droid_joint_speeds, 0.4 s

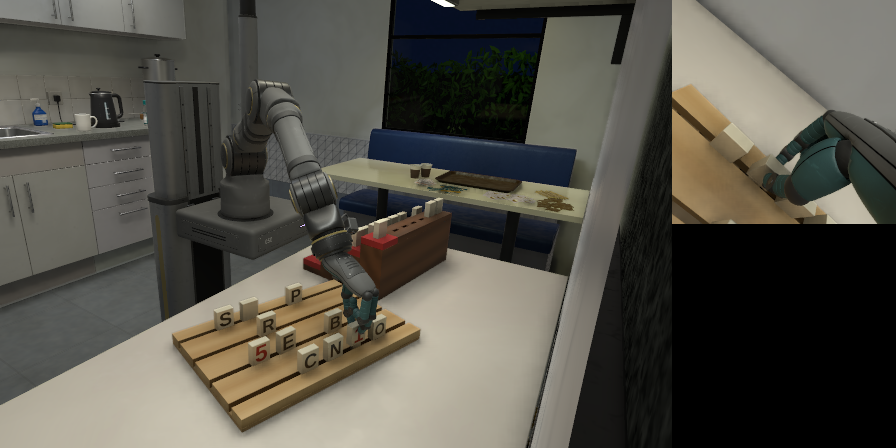R joints 31 49 -6 70 28 27 -35, 581 -311 909, 0 0 -100, 94 -33 0, 2, tips 13 28 104, 13 50 105, 5 37 56. Torso joints 550. Base. Camera 848 -833 1274, -49 81 -32, 85 52 4

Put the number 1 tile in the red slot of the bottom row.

[0.29, -0.30, 0.32, 0.08, 0.03, 0.38, -0.61, 1.00, 0.000, 0.000, 0.000, 0.000, 0.000, 0.000, 0.000, 0.000, -0.003, 0.000, 0.000, 0.000, 0.000]
